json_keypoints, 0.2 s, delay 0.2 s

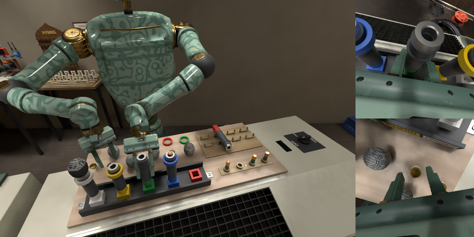R 444 -165 51, 22 13 -97, 50 -86 0, 45. L 571 -26 88, 79 -2 -61, -2 -100 0, 32. Base. Camera 902 18 523, -80 17 -58, 23 97 -4
{"right": {"points": [417.9, -180.5, 167.3, 427.6, -137.0, 51.1, 460.4, -193.5, 51.1]}, "left": {"points": [475.3, -23.3, 161.4, 570.0, -51.7, 88.5, 571.2, 0.4, 88.3]}, "base": [0.0, 0.0, 0.000]}

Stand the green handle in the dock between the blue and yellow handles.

{"right": {"points": [417.9, -180.1, 167.3, 427.5, -136.9, 51.1, 460.4, -193.3, 51.2]}, "left": {"points": [475.3, -22.9, 151.5, 570.3, -35.1, 78.5, 570.7, -15.1, 78.5]}}
